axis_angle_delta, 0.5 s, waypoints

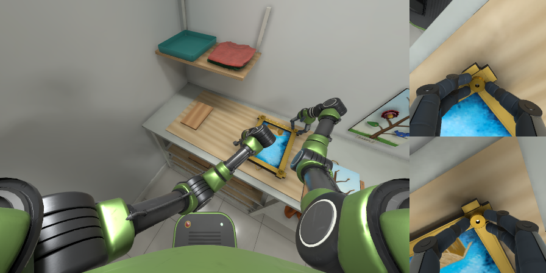R 633 -578 855, -4 -3 -100, -81 -58 5, 22, tips 0 -20 145, 12 18 146, -12 19 146. L 480 -222 854, -6 -1 -100, 96 27 -6, 20, tips 0 20 145, 12 -18 146, -12 -18 146. Base. Head 0 55. Camera 106 -4 1538, 57 0 -82, 0 -100 0

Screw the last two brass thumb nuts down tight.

right position: 0.2 0.1 -0.1; rotation: 0.12 -0.15 0.98 5.1; gripper: 0.1; thumb: 0.0 1.4 -0.5; index: 0.0 -1.2 -0.4; middle: 0.0 -1.1 -0.4
left position: 0.1 0.0 -0.1; rotation: 0.07 -0.16 0.98 5.2; gripper: 0.1; thumb: 0.0 -1.7 -0.7; index: 0.0 1.3 -0.5; middle: 0.0 1.4 -0.5
head: 0.0 -0.1
